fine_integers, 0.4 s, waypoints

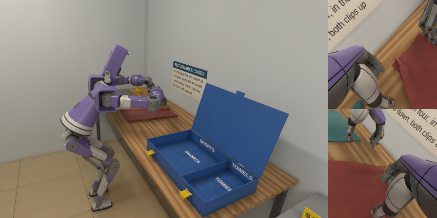R 592 8 105, 4 9 -100, 84 53 8, 58, tips 15 11 124, 21 83 125, 4 84 125, -12 84 122. L 645 170 106, 5 -4 -100, -94 33 -6, 59, tips 15 -10 124, 21 -85 126, 4 -84 125, -13 -84 122. Base. Camera -193 -1614 789, 42 83 -37, 90 -43 6
59219,786,10479,-15110,-27414,-1517,5781,1496,1086,12448,2103,8296,12533,432,8438,12527,-1239,8449,12194,64488,16975,10560,-18037,25527,-932,5894,1505,-1048,12437,2079,-8477,12566,432,-8405,12522,-1256,-8449,12192,0,0,0

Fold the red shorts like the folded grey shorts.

67420,-2358,8147,-17680,-25812,-1485,5293,1495,1620,12448,2103,8010,12533,430,8297,12527,-1238,8169,12194,69221,11814,8231,-18777,25076,-1327,5330,1502,-1233,12442,2078,-8080,12557,433,-8109,12523,-1255,-8168,12192,-8,23,-9
